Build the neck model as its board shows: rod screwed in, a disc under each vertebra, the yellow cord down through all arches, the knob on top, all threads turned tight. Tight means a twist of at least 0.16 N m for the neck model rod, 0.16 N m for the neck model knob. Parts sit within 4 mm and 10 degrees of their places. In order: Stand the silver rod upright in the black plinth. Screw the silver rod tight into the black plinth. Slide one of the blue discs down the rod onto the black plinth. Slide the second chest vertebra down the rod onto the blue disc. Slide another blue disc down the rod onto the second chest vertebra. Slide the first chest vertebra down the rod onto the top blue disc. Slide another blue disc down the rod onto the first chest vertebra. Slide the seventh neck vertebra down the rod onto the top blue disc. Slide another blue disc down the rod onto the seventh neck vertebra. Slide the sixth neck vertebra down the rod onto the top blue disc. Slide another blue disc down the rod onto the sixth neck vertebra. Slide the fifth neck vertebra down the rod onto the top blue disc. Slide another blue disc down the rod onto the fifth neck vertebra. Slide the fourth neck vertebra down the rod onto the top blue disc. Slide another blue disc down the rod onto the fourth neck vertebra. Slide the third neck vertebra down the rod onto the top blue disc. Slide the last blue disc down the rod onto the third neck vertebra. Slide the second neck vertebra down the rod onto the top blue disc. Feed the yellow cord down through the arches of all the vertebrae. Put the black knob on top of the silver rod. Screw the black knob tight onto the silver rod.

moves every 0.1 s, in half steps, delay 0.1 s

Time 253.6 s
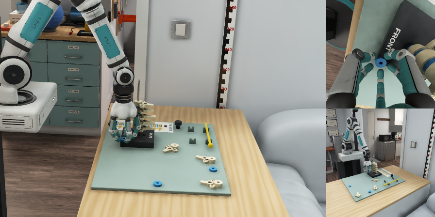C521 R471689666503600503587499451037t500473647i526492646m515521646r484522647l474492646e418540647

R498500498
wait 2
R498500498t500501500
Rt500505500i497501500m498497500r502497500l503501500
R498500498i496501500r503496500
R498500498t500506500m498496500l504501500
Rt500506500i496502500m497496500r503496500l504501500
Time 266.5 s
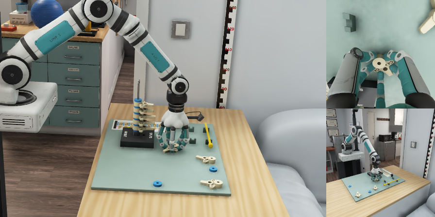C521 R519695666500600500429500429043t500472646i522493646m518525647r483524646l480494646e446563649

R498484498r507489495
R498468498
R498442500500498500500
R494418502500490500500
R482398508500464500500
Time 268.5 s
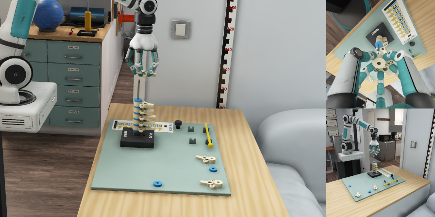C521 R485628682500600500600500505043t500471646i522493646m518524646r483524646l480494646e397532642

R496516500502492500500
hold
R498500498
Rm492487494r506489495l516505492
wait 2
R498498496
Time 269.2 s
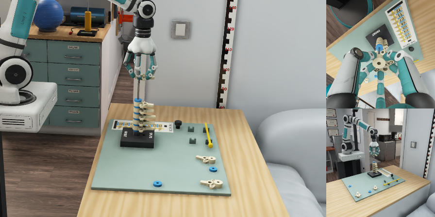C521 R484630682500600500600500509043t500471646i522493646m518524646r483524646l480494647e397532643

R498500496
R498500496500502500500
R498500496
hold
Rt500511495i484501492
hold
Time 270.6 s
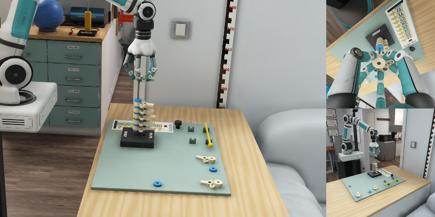C521 R484633682500600500600500508043t500471646i522492646m518524646r483524646l480494647e398532643

R498508498
R498510498
R498510498
R498506498i484502492r505489495l517504491
hold
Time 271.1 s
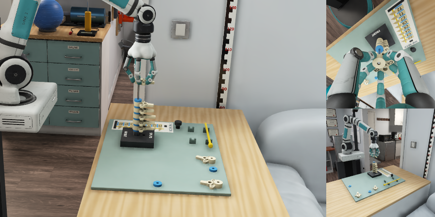C521 R485635682500600500600500508043t500471646i522492646m518524646r483524646l480494647e399532643

R498504498
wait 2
R498502496
R498500496
R498500496
hold
R498504496
R498506496t500511496m493488495l516505491
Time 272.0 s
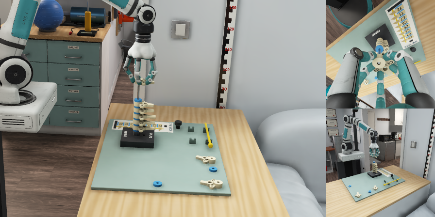C521 R485635682500600500600500508043t500471646i522492646m518524646r483523646l480493647e399532643

hold
hold
hold
Rt500496499i490501496m502502500r498502500l510503495
hold
hold
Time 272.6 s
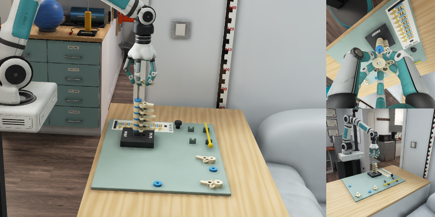C521 R485636681500600500600500508045t500470646i522492646m519525647r482525646l480493647e399532643

Rt500495499i490501495m502502499r498502499
Rt500493501m501503499r498502499l510502495
R498498498i493501497m502503499r498502499l507500497
hold
hold
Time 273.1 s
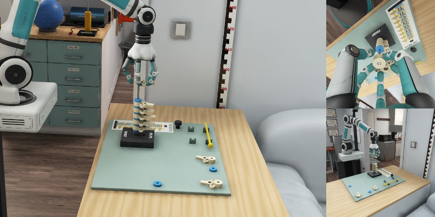C521 R485636681500600500600500508055t500462646i522492646m521528646r480527645l480495646e399532643

hold
R498514498500504500500
R498534498500506500500
R498554498500508500500
R498564498500508498500
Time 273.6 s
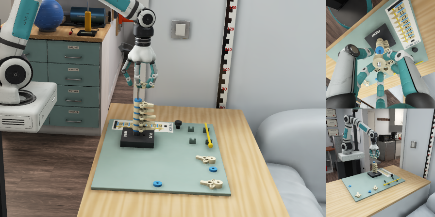C521 R485641681500600500600500505058t500461646i523492646m522529645r479528645l480494647e402533645

R498552498
R498532496
R498512496
hold
R498498498
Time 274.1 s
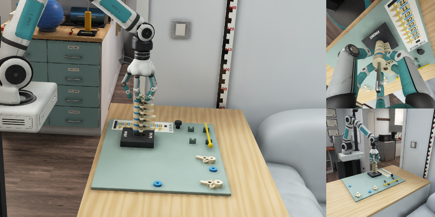C521 R485651681500600500600500502058t500461646i523492646m522529645r479528645l480494647e405534646

hold
Ri503499500m501501501r499502501l497499500
hold
hold
Ri503499499l497499499
hold
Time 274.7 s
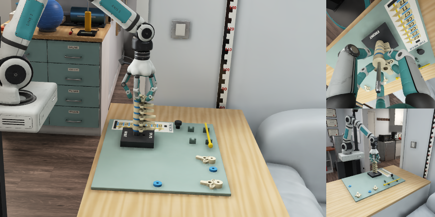C521 R485651681500600500600500502060t500461646i525491646m523530646r478530646l477493647e405535646

Rt500499500i503499499m500501500l497499499
Ri504499500r499501501
Rt500499500i504499500l497499500
Rt500499500i505499501r499501501l497498500
Ri505499501l496498500
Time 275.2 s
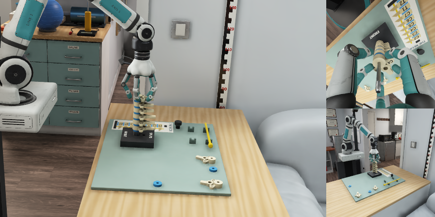C521 R485651681500600500600500502062t500460646i530490646m523531646r477531646l474492645e405535646

Ri505499501l496498500
Ri505499500l495499501
Rl495499501
R498496498t500501500i501500500m499499500r501499500l494498501
R498480498i498500500r502498499l498499500
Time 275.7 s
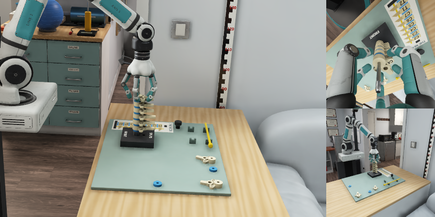C521 R485651681500600500600500502063t500459646i536489646m523531646r477531647l468490646e405534646

R498456498t500504499i493502498m496494498r505494498l504501498
R498420498t500502500i500500501m500499500r501500500l499500500
R498396492t500502499i497501499m498497499r502497499l502501499
R507408460t500500501i503499501m502502501r498503501l496499501
R517438422m501502501
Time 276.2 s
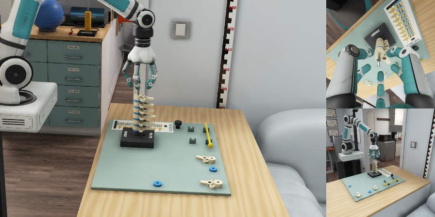C521 R485636681501600500600499502056t500462646i533489646m521528646r480528646l467489646e399532643

R526478392500502502500t500500501l497499501
R528510378
R528532374
R528540376
R526550380
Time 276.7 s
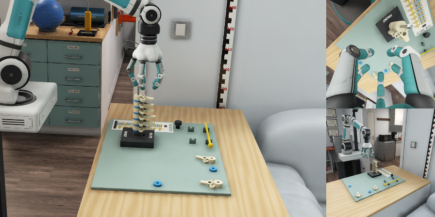C521 R491632654500600501600500501058t500462647i535489646m522530647r478530646l465489646e398532637

R524560384
R524572390
R523580394
R521586400
R519590404
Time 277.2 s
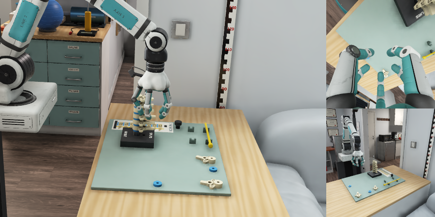C521 R498649624499600501600501501058t500462647i535489646m522530647r478530646l465489646e411536631

R519592406
R519594410
R517598422
R513598438
R507578464
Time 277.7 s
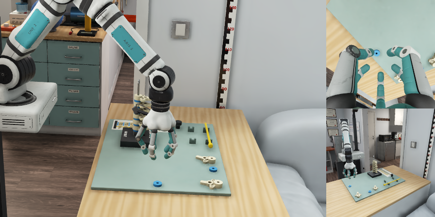C521 R504677598499600501600501501058t500462647i535489646m522530647r478530646l465489646e431549618

R502554486
R500524498
hold
R498498502
R498500500
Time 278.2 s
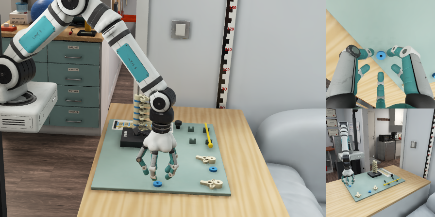C521 R505686595500600500600500501058t500462647i535489646m522530647r478530646l465489646e435553616

hold
hold
R498512500t500504500i497501500m498497500r502497500l503501500
R496526500t500505500i496501500m497496500r503496500l504501500
R496534500t500505500i496501500m497496500l504501500
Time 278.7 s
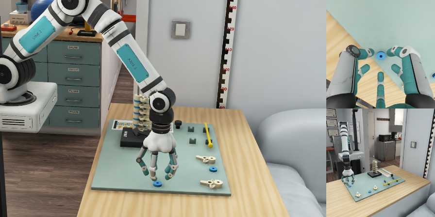C521 R505689595500600500600500501056t500464647i534489646m521529647r479529647l465489646e437554616

R498534500t500505500i496501500m497496500r503496500l504501500
R498528500t500505500i496501500m497496500r503496500l504501500
R498518502t500505500i496501500m497496500r503496500l504501500
R498506500t500505500i496502500m497496500r503496500l504502500
Rt500505500i496502500m497496500r503496500l504502500
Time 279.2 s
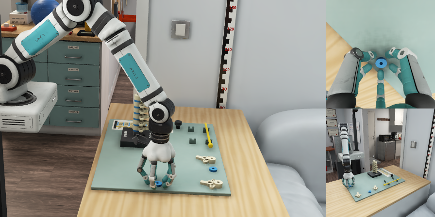C521 R505696595500600500600500501041t500472647i528491646m517523647r483523647l471490646e440557615

Rt500505500i496502500m497496500r503496500l504502500
Rt500505500i495501500m497496500r503496500l505501500
R498502500t500505500i495501500m497496500r503496500l505501500
Rt500505500i495501500m497496500r503496500l505501500
Rt500505500i495502500m497496500r503496500l505502500
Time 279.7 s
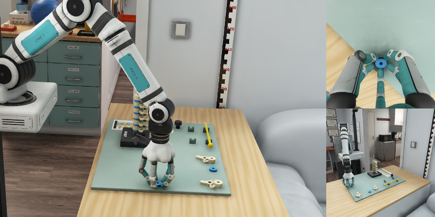C521 R505696595500600500600500501027t500479647i522493647m513518647r487518647l477493647e440557615

Rt500501500i495502500m498498500r503496500l505502500
Ri499500500m500500499r500500499l505502500
Rt500503499i498501499m498497499r502498499l502500499
Rl501500499
Rm498497499
Rl501500499
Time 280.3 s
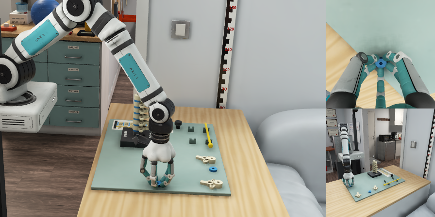C521 R505695595500600500600500501024t500481647i520494647m512517647r488517647l480494647e440557615

hold
R496500500
R496488500
R496470502
R496440506
R494418516
R487414546i497500499
R479420578
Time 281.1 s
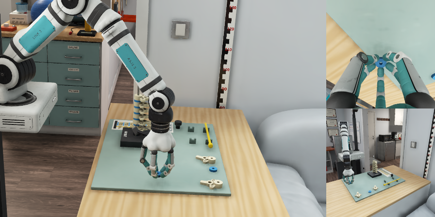C521 R504682598500600500600500501024t500481647i520494647m512517647r488517647l480494647e431548619

R473426598
R473430600
R473432600
R473430600
R473430600
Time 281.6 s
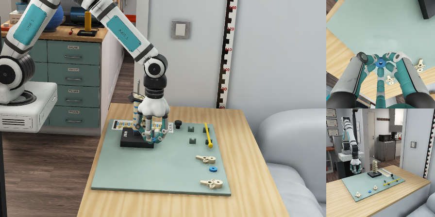C521 R498665621500600499600500501024t500481648i520493647m512517647r488517647l480493647e418539630

R473432600
R473432600
R473430600
R473430598
R473430598
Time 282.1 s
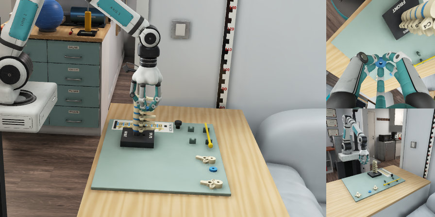C521 R490644651500600499600500501024t500481648i520493647m512517647r488517647l480493647e401532638

R473430600
R473432598
R477446588
R479464574
R487492546
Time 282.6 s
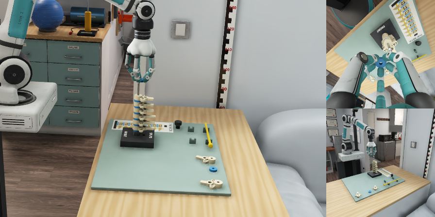C521 R484629675500600499600500501024t500481648i520493647m512517647r488517647l480493647e395531640

R494516522
R496518506
hold
hold
hold
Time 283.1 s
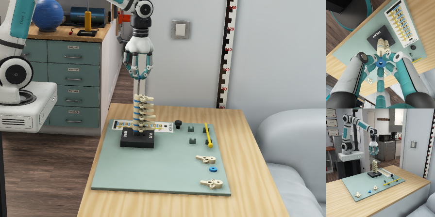C521 R482630682500600500600500501024t500481648i520493647m512517647r488517647l480493647e395531642

R500500496
hold
R500500498i498501499m498498499r502497499
R500500498
hold
hold
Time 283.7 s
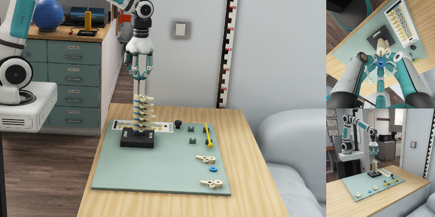C521 R483631682500600500600500501024t500481648i520494647m512517647r488517648l480493647e396531642

hold
R496500498
hold
R496502498
R496504498
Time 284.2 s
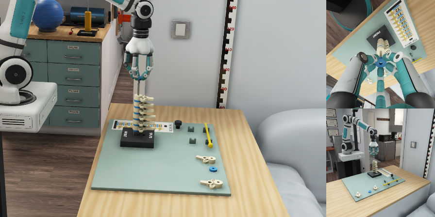C521 R482631682500600500600500501024t500481648i520494647m512517647r488517648l480493647e396531642

R498508498
R498510498
R498510496
R498508498
R498508498
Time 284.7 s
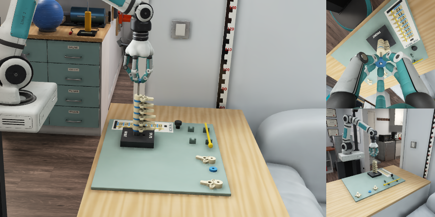C521 R482634682500600500600500501024t500481647i520494647m512517647r488517648l480493647e397532642

R498510498
R498508498
hold
hold
hold
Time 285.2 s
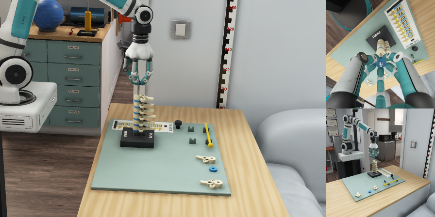C521 R482636682500600500600500501024t500481648i520494647m512517647r488517648l480493647e397532643

R498510496
R498522498
R498538498
R498544498
R498536498
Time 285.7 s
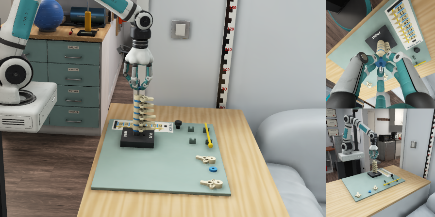C521 R482643682500600500600500501024t500481647i520494647m512517647r488517648l480493647e401533644

R496522498
R496510498
hold
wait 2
Rt500499500i501500500m500501500r500501500l499500500
hold
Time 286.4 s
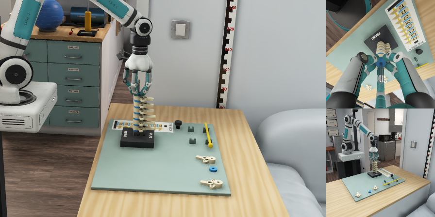C521 R482647682500600500600500501024t500481647i520494647m512517647r488517648l480493647e402533645

hold
Rt500499500m501500500r499500500
Rr499500500
Rm501500500
Rt500499500
Rm500501500r500501500
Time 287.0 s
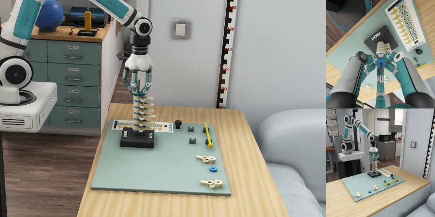C521 R482647682500600500600500501028t500479648i521494647m513518648r487518648l480493647e402533645

hold
Rt500499500i501499500m500501500l499500500
hold
Rm501500500
Rt500499500
Rm501500500
R500498496i501500500
Rm500501500
R500498498502500500500t500499500
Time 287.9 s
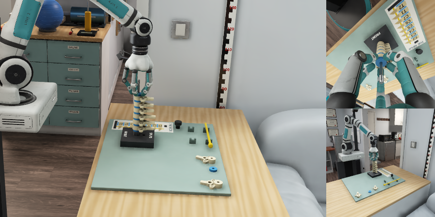C521 R482647681500600500600500501030t500477648i522493647m514519648r487519648l479493647e402533645

Rm500501500
R500498496504500500500
R500498496
R500498496504500500500t500499500
R502498498
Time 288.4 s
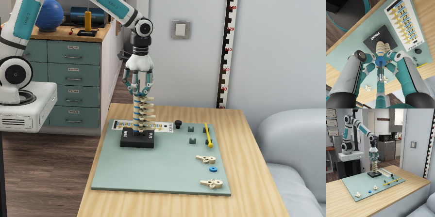C521 R483647681500600503600500501031t500476648i522493647m514520648r487519648l479493647e402533644

R502498496504500500500m501500500
hold
R500498496502500498500t500499500
Rm500501500
Rm500501500
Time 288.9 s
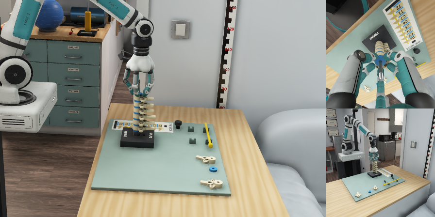C521 R484647681500600505600500501033t500475648i523493647m515521648r487519648l479493647e402533644

hold
Rt500499500
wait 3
Rt500499500
hold
hold
Rt500499500
hold
hold
Rt500499500
hold
hold
Rt500499500
hold
hold
Rt500499500
hold
hold
Rt500499500
hold
hold
Rt500499500
hold
hold
Rt500499500
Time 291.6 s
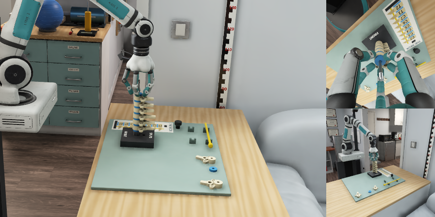C521 R484647681500600505600500501038t500467648i523493647m515521648r487519648l479493647e402533644

hold
hold
Rt500499500
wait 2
Rt500496499i503499500m502502500r498502500l497499500
hold
Rt500496499m502502500r498502500
Rt500495500i503499500m502502500r498502500l497499500
Rt500494500m502503500r498502500
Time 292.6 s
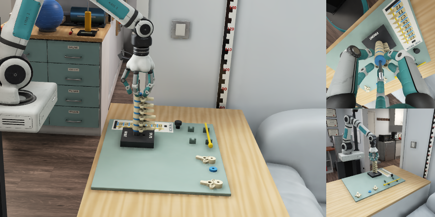C521 R484647681500600505600500501045t500462647i525492647m517523648r485521648l476492647e402533644

Rt500494500i503499500r498502500l497499500
Rt500494500m501503500r499503500l497499500
Rt500493499i503499499m501503499r499503499l497499500
Rm502502499r499503499
Ri503499499m502502499r498502499
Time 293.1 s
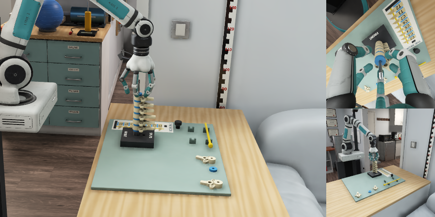C521 R484647681500600505600500501057t500452646i529491646m519527647r483524647l472491647e402533644

Rt500499500i503499499m502502499r498502499
Ri504499500m502502499r498502499
Ri504498500m502503499r498502499
Ri505498501m503504500r498503499
Ri505498501m503504501r498503500
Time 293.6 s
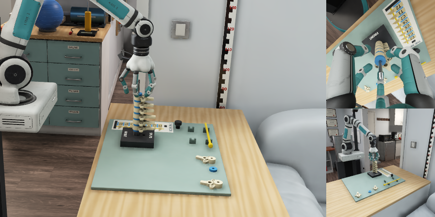C521 R484647681500600505600500501063t500451646i534489646m522530646r480527646l471491647e402533644

Ri505498501m503505501r497504500
Ri505499500m503504500r497504500
Ri504499500m503504500r497504500
Ri504499500m503504500r497504501
R498500498502500500500i505498500m503504500r497505501
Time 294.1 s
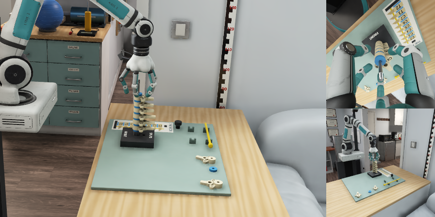C521 R484647681500600505600500501073t500451646i540487647m526536646r476532646l471491647e402533644

R498506496504500500500i505498500m503504500r497504500
R500514496508500500500i505498500r497504500
R500520496512500500500i505498500r497504500
R500524494514500500500
R500526494512500500500
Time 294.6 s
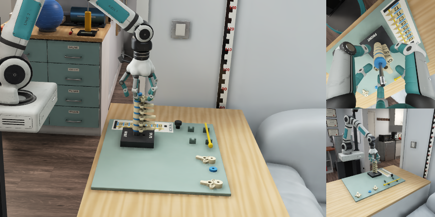C521 R484651681500599513600500501080t500451646i547485647m529539646r472538647l471491647e404534643

R498526496510500500500
R498522498r499501500
R500514498
R502506500
R504500500
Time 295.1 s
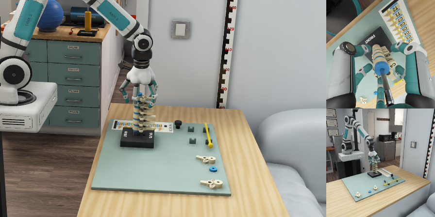C521 R485656681500599517600500501081t500451646i548484647m529539646r471539647l471491647e406534643

R504498498
R502498498
R500498498
hold
hold
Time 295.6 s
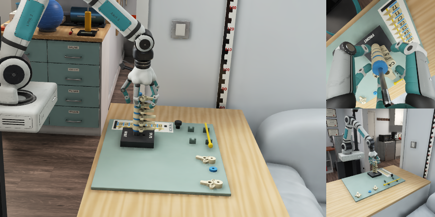C521 R486656681500599517600500501081t500451646i548484647m529539646r471539647l471491647e407535644

R500498498
hold
hold
hold
R494496498
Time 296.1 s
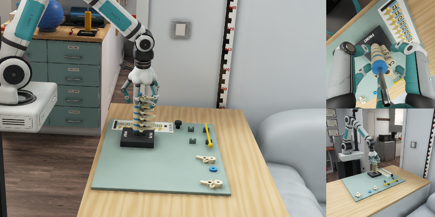C521 R486656681500599517600500501081t500451646i548484647m529539646r471539647l471491647e408535644

R488492496
R488480496496500500500
R490464498492500500500
R496444502488500500500
R498428502484500500500
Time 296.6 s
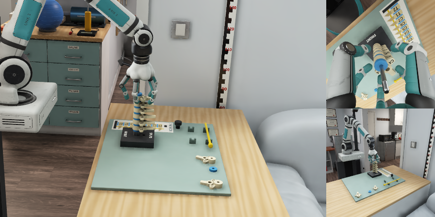C521 R484649681500599512600500501081t500451646i548484647m529539646r471539647l471491647e403533643

R500418500484500500500
R502414496486500500500
R504424492490500500500
R504440492492500500500
R502466494
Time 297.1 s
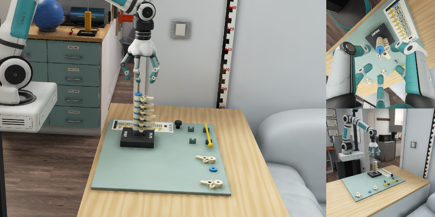C521 R485629680500600500600500501081t500451646i548484647m529539646r471539647l471491647e397532642

hold
hold
hold
R510496486i498501500l483494500
R524496468
R545500445500488500500l485495500
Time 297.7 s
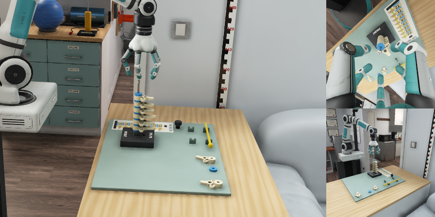C521 R487627678500600500600500501081t500451646i547484647m529539646r471539647l465489647e398532642

R559510427500472500500
R567528419500448500500
R565542421500428500500
R561550423500418500500
R559550423500416498500
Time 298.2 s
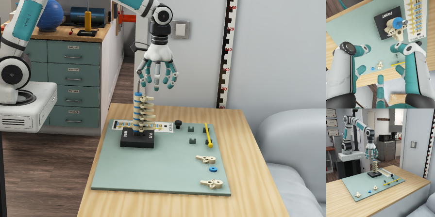C521 R502633661500600500593500536081t500451646i546485647m529539646r471539647l454485647e409535640

R561552421500416498500
R563552419500414498500
R565554419500412498500
R565554419498412498500
R563554419498412498500
